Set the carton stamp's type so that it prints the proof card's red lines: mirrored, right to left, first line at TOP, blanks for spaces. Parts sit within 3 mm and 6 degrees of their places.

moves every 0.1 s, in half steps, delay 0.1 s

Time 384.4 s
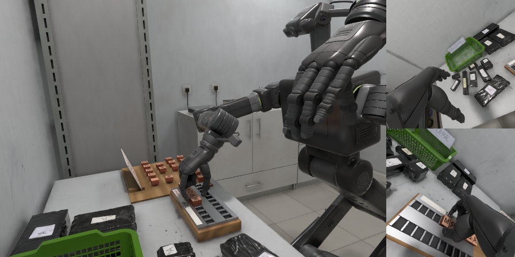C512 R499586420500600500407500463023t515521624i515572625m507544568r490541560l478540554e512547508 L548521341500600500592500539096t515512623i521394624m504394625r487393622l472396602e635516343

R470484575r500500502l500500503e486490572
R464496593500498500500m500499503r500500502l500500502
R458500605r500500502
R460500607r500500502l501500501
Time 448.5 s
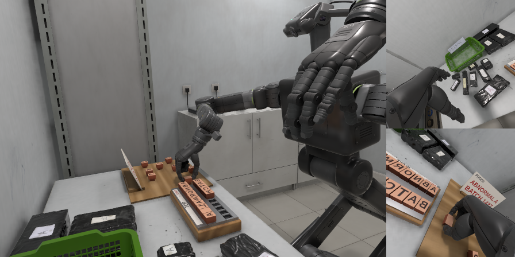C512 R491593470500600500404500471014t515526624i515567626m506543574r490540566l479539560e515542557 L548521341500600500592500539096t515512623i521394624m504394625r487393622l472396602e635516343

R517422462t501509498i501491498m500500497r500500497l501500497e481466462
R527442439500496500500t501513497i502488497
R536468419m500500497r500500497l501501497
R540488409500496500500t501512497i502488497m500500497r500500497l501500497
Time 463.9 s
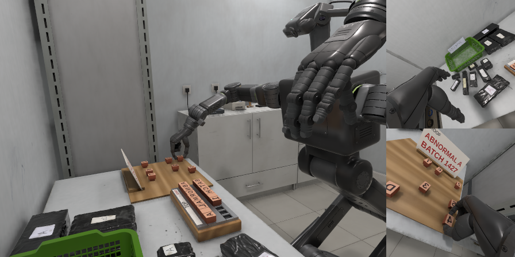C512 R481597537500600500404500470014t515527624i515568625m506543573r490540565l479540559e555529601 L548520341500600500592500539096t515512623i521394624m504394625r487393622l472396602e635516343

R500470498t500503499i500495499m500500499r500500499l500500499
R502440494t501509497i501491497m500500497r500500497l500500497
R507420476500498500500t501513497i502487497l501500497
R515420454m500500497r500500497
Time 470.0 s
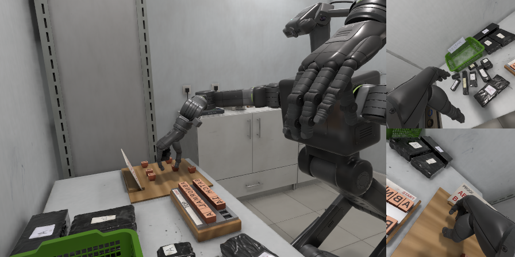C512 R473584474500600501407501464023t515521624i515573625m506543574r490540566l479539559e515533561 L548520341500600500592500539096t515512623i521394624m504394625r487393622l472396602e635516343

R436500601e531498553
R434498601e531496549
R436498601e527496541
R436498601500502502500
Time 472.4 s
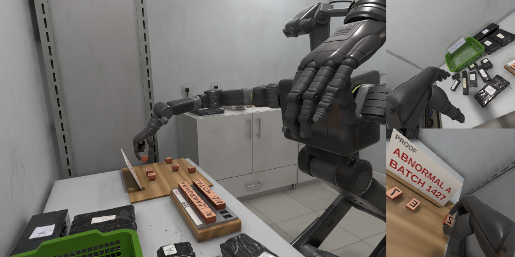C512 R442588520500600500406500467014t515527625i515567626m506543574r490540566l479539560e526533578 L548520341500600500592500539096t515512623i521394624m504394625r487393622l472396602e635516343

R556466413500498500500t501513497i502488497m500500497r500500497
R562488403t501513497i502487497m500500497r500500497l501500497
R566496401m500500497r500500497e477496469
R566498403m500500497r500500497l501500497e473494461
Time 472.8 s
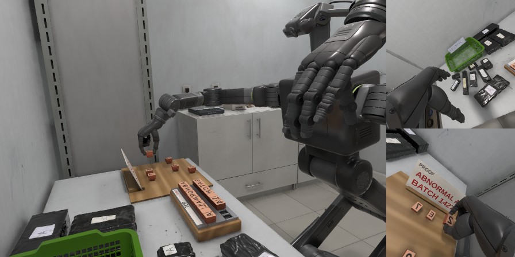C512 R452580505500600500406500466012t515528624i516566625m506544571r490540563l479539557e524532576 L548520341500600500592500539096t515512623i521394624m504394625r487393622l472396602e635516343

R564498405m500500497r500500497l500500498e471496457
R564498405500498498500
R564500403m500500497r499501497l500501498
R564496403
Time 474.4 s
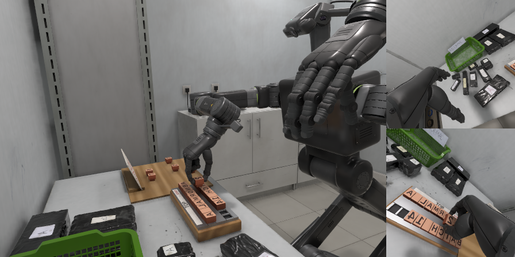C512 R503580429500600501407500464013t515528624i515566625m507545563r490542556l478542551e509532515 L548520341500600500592500539096t515512623i521394624m504394625r487393622l472396602e635516343

R562498409e528502399
R554502423e530502415
R537504445498500500500
R521504472
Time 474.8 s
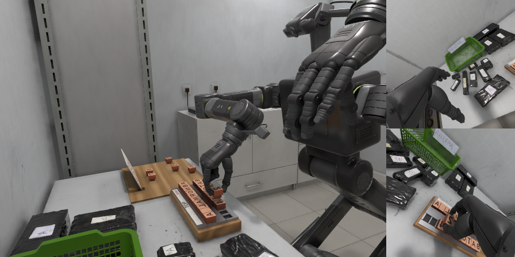C512 R515580411500600501407500464013t515528624i515566625m507545563r490542556l478542551e514532496 L548521341500600500592500539096t515512623i521394624m504394625r487393622l472396602e635516343

R508502492
hold
R500498502
hold
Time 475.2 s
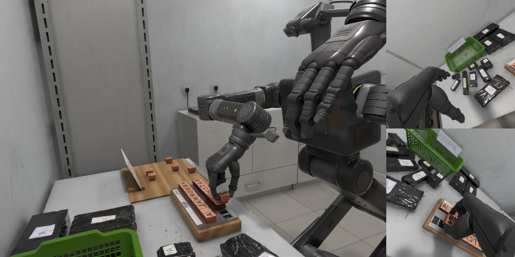C512 R518581407500600500407500464013t515528624i515566625m507545563r490542556l478542551e516533492 L548521341500600500592500539096t515512623i521394624m504394625r487393622l472396602e635515343

hold
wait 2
R500498506
hold
hold
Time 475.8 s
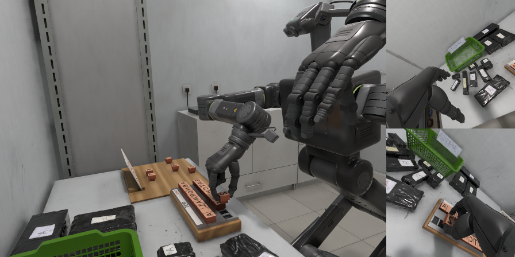C512 R518581407500600500407500464013t515528624i515566625m507545563r490542556l478542551e516533492 L548521341500600500592500539096t515512623i521394624m504394625r487393622l472396602e635515343

hold
R502514502
R500528504
R500536504
R500530506t500510498i501491498r500501500
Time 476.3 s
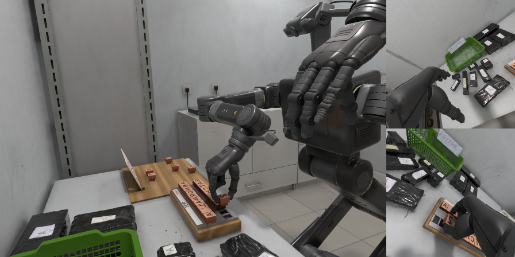C512 R518584407500600500407500464013t515528624i515566625m507545563r490542556l478542551e516535492 L548521341500600500592500539096t515512623i521394624m504394625r487393622l472396602e635515343

R502526504t500503499i500497499
R502520504t500499500i500501500r500499500
R500512502t500499500i500501500r500499500
Rt500498500i500502500
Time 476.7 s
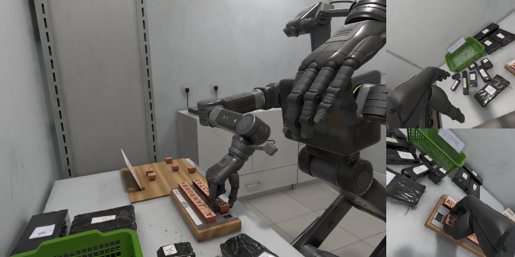C512 R518590408500600500407500464014t515527624i515567625m507545563r490543556l478542551e516538493 L548521341500600500592500539096t515512623i521394624m504394625r487393622l472396602e635515343

Rt500498500i500502500
R500494504t500494500i500505500m500499502r500500501l500499501
R500476504m500499505r500499504l500499503
R498458508m500499506l501497504e496474502
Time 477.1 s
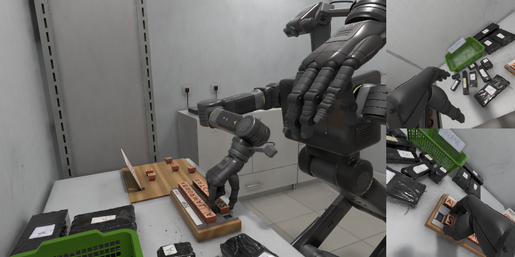C512 R518591408500600500407500464019t515524625i515570626m507545563r490542556l478542551e516539493 L548521341500600500592500539096t515512623i521394624m504394625r487393622l472396602e635515343

R485456524m500500506r500499507l501498505e488472520
R467468545m500500506l500499503e481480544
R446486571500502500500m500499505r500500504l500500502e474492571
R432496589500504500500l500500502e474496589
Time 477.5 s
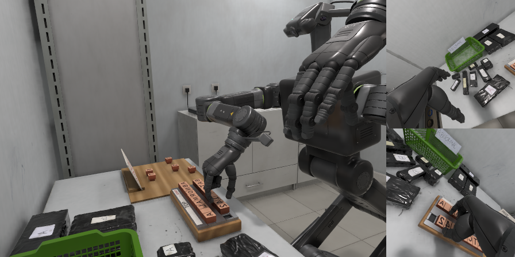C512 R514584412500600500407500464023t515520625i515573626m507544570r490540563l479539556e514534497 L548521341500600500592500539096t515512623i521394624m504394625r487393622l472396602e635516343

R428500598500506500500r500500502l501499502e476500599
R426498600m500500501l500500502e482500604
R426498598500504500500l500500502e490498602
R424498598500504500500e496496598
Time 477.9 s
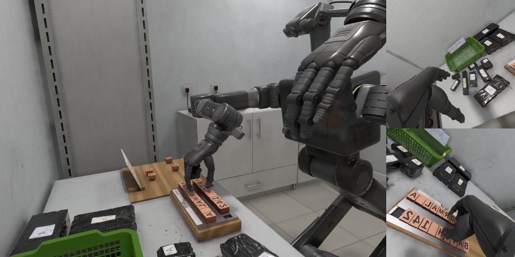C512 R500584429500600500406500467023t515520625i515573626m507543574r490540565l479539558e509534517 L548521341500600500592500539096t515512623i521394624m504394625r487393622l472396602e635516343

R424498600500506500500e502496596
R426498600e508498592
R424496600500504500500e512498586
R426498598500504500500e516498582
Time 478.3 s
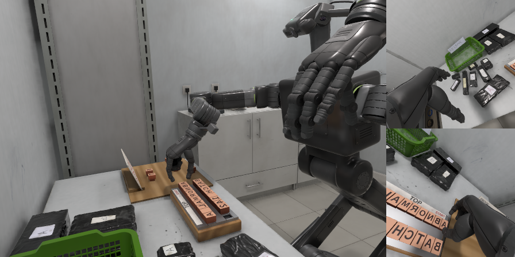C512 R485584448500600500405500469023t515520625i515573626m507543574r490540566l478539559e508533536 L548520341500600500592500539096t515512623i521394624m504394625r487393622l472396602e635516343

R424500600500506500500e518498576
R424498598e520496570
R426500598500504500500
R428504596500504500500
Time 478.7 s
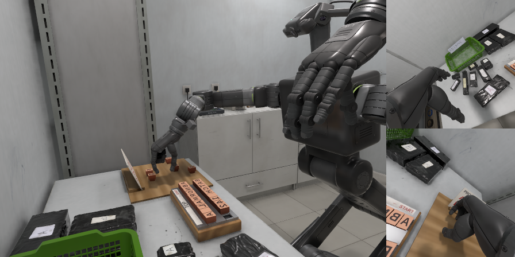C512 R469584467500600500404500472023t515520625i515573626m507543574r490540566l478539559e512532552 L548521341500600500592500539096t515512623i521394624m504394625r487393622l472396602e635516343

R438520581500504500500
R457536561500504500500
R477530534
R492514514
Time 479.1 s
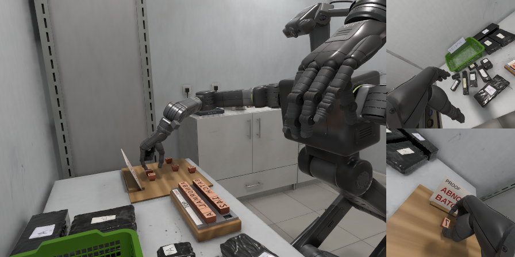C512 R457588483501600500403501475023t515520625i515573626m507543574r490540566l478539559e515534561 L548520341500600500592500539096t515512623i521394624m504394625r487393622l472396602e635516343

hold
hold
hold
hold
hold
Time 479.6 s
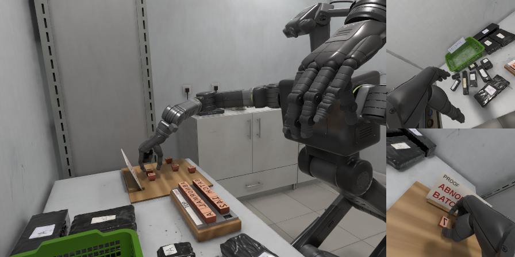C512 R456590485500600500403500475023t515520625i515573626m507543574r490540566l478539559e516535562 L548520341500600500592500539096t515512623i521394624m504394625r487393622l472396602e635516343

hold
R502498500
hold
R502498500
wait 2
R502518500t500503500i500497500
R502536500t501507499i501493499m500500499r500500499l501500499
R502538502t500505500i500495500m499500500r499500500l501500500
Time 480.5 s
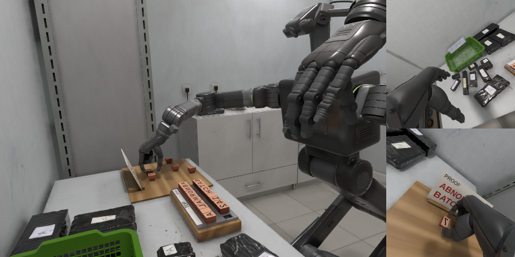C512 R456592484500600500403500475021t515521625i515572626m507543574r490540566l478539559e516536561 L548520341500600500592500539096t515512623i521394624m504394625r487393622l472396602e635516343

R500524502t500505500i500495500e500504496
R500512502i499497500m500500501r500500501
R500498502t500504500i500495500
R502472500t500503499i500497499
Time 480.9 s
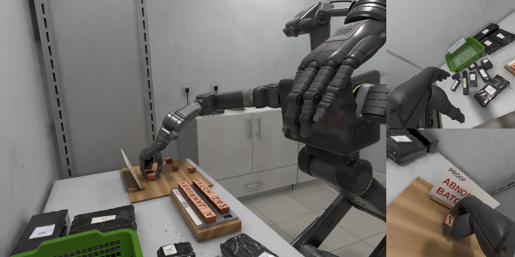C512 R456596484500600500403500475014t515526625i515567626m506543574r490540566l479539559e516537561 L548520341500600500592500539096t515512623i521394624m504394625r487393622l472396602e635515343

R506442496t500507498i501492498m500501498r500500498l500501499
R516420480500498500500t501512496i502488496m500500497r500500497l500500497
R531420463i502488497m500500497l501500497
R549442437500496500500t501513497i502487497m500500497r500500497l501500497e483476466
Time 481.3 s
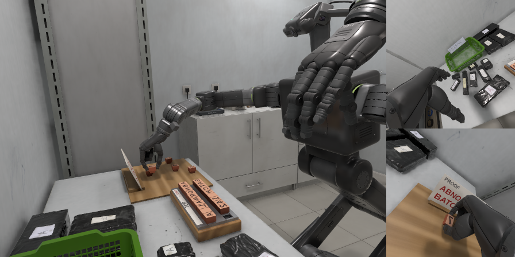C512 R458586482500600500403500475012t515527624i515566625m507544572r490540564l479539558e516534561 L548520341500600500592500539096t515512623i521394624m504394625r487393622l472396602e635516343

R562468419t501512497m500500497r500500497l501501497e479484452
R570488408500496500500m500500497e477492439
R572494408500496500500m500500497r500500497l500500498
R574498408500496500500m500500497l500500498
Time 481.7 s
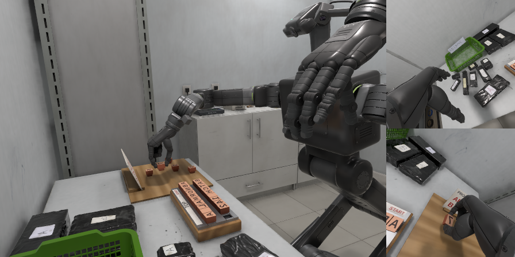C512 R470580466500600500404500472012t515527624i516565626m507544568r490540561l479540554e512531553 L548520341500600500592500539096t515512623i521394624m504394625r487393622l472396602e635516343

R572498410500496500500m500500497r500501497l500500498
R572498408500496500500e484500416
R572498408500496500500m500500497r500501498l500501499e488496412
R572498410500496500500e494498408
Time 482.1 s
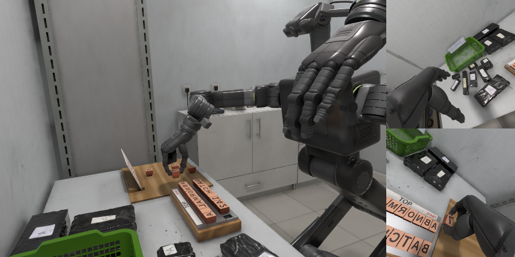C512 R484580448500600500405500470012t515527624i516565626m507544565r491541558l479540552e509531537 L548521341500600500592500539096t515512623i521394624m504394625r487393622l472396602e635516343

R570498410500496500500m500501498r499501498l500501499e500500406
R572498410498496500500e504502404
R572498410498496500500e510502402
R570498410500496500500e516502400
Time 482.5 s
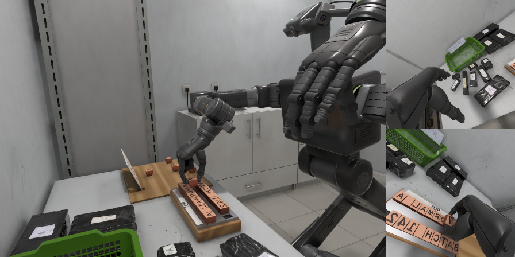C512 R498580429500600500405500467013t515527624i516565626m507544563r490542556l478541551e508531519 L548521341500600500592500539096t515512623i521394624m504394625r487393622l472396602e635516343

R570498410500496500500e524500397
R572498410500496500500e530502399
R570496412498496500500e534502405
R558500427e534504421
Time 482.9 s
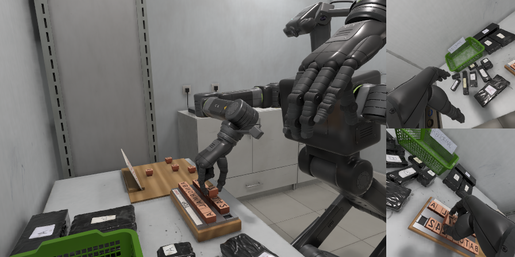C512 R513580411500600501406500465013t515527624i516565626m507544563r490542556l478541551e513531499 L548521341500600500592500539096t515512623i521394624m504394625r487393622l472396602e635515343

R543504449498498500500e527504443
R523504474
R510504492
hold
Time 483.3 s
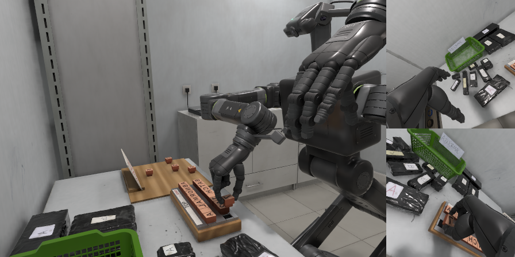C512 R520581401500600500407500464013t515527624i516565626m507544563r490542556l478541551e518532487 L548521341500600500592500539096t515512623i521394624m504394625r487393622l472396602e635516343

hold
hold
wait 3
R500496504
hold
